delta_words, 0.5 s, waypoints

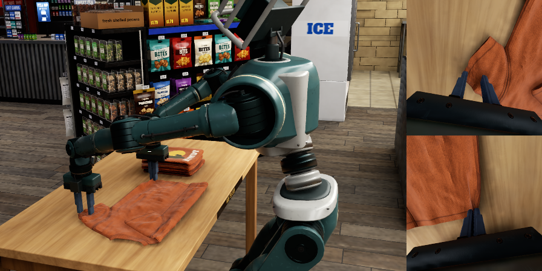R -199 665 1674, 0 100 -1, -94 0 33, 2. L -390 665 1408, 0 100 1, 94 0 -35, 30. Base. Camera 688, -1 29 96, 100 2 0

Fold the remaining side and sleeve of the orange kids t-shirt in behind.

R right 4 up 9 near 1 tipaway 0 close 2 L left 1 up 9 near 1 tipaway 0 open 20 B500500500
